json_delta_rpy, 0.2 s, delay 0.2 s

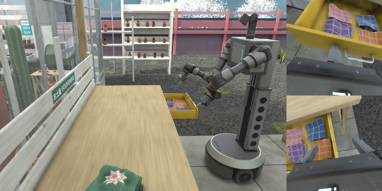R 594 -223 848, 53 3 -85, 0 -100 -4, 110. L 478 87 731, 81 0 -59, 0 -100 0, 0. Base. Camera 1023 1750 1486, -4 -93 -36, -100 4 0

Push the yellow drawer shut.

{"left": {"position": {"x": 16.3, "y": 0.3, "z": -0.2}}}
